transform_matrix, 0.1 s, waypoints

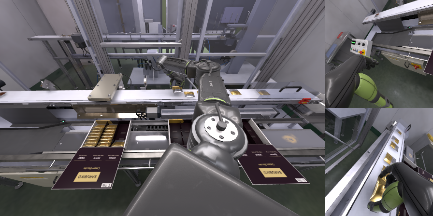R 357 -688 172, 2 -5 -100, -79 -61 2, 45, tips 15 6 124, 15 87 125, 6 44 68, -10 41 61, -21 40 55. L 451 252 359, 0 0 -100, -100 0 0, 96, tips 15 12 123, 21 -106 124, 4 -106 125, -13 -107 122, -28 -104 102. Base. Head -56 45. Camera 69 -69 627, 39 -58 -71, -83 -56 0
right matrix: 0.609 -0.793 0.019 0.357 -0.791 -0.609 -0.054 -0.688 0.054 0.018 -0.998 0.172; gripper: 0.045; thumb: 0.015 0.006 0.124; index: 0.015 0.087 0.125; middle: 0.006 0.044 0.068; ring: -0.010 0.041 0.061; little: -0.021 0.040 0.055
left matrix: -0.001 -1.000 -0.004 0.451 -1.000 0.001 0.000 0.252 0.000 0.004 -1.000 0.359; gripper: 0.096; thumb: 0.015 0.012 0.123; index: 0.021 -0.106 0.124; middle: 0.004 -0.106 0.125; ring: -0.013 -0.107 0.122; little: -0.028 -0.104 0.102
base: 0.000 0.000 0.000
head: -0.976 0.785

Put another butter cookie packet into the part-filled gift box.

right matrix: 0.786 -0.617 0.036 0.333 -0.616 -0.787 -0.039 -0.636 0.052 0.008 -0.999 0.192; gripper: 0.031; thumb: 0.015 0.009 0.125; index: 0.015 0.084 0.125; ring: -0.010 0.040 0.062; little: -0.021 0.040 0.056
left matrix: -0.001 -1.000 -0.001 0.449 -1.000 0.001 -0.001 0.252 0.001 0.001 -1.000 0.360
base: -0.001 0.000 0.000
head: -0.973 0.785
